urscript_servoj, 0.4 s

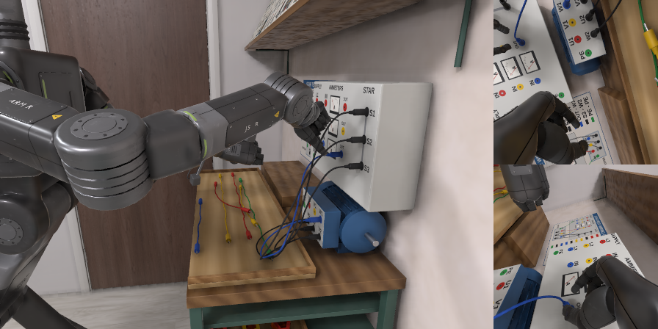R joints 74 33 -64 73 96 -40 -66, 662 -87 263, 63 20 -75, 8 94 32, 11, tips 17 27 124, 16 64 125, 7 43 65, -10 42 57, -22 41 52. L joints 33 10 -47 107 -33 -87 -17, 534 132 170, 49 78 -40, -85 53 0, 11, tips 15 -29 125, 15 -65 126, 6 -44 74, -10 -40 66, -21 -39 60. Torso joints 368. Base. Camera 415 -754 418, 11 96 -28, 99 -11 -1
servoj([1.2916, 0.5696, -1.1098, 1.2818, 1.6802, -0.6957, -1.1535]) # right
rq_move(225) # right
set_thumb([0.017, 0.027, 0.124]) # right
set_index([0.016, 0.064, 0.125]) # right
set_middle([0.007, 0.043, 0.065]) # right
set_ring([-0.010, 0.042, 0.057]) # right
set_little([-0.022, 0.041, 0.052]) # right
servoj([0.5689, 0.1797, -0.8206, 1.8590, -0.5744, -1.5234, -0.2881]) # left
rq_move(226) # left
set_thumb([0.015, -0.029, 0.125]) # left
set_index([0.015, -0.065, 0.126]) # left
set_middle([0.006, -0.044, 0.074]) # left
set_ring([-0.010, -0.040, 0.066]) # left
set_little([-0.021, -0.039, 0.060]) # left
set_torso([0.368])
set_base([0.000, 0.000, 0.0000])

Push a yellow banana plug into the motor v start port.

servoj([1.2314, 0.7390, -1.1724, 1.6509, 1.3739, -0.5173, -0.4583]) # right
rq_move(217) # right
set_thumb([0.015, 0.026, 0.124]) # right
set_index([0.015, 0.067, 0.125]) # right
set_middle([0.007, 0.043, 0.074]) # right
set_ring([-0.009, 0.039, 0.064]) # right
set_little([-0.021, 0.039, 0.058]) # right
servoj([0.4490, 0.3113, -0.6448, 2.0828, -0.4295, -1.7139, -0.3617]) # left
set_index([0.015, -0.066, 0.126]) # left
set_middle([0.006, -0.043, 0.073]) # left
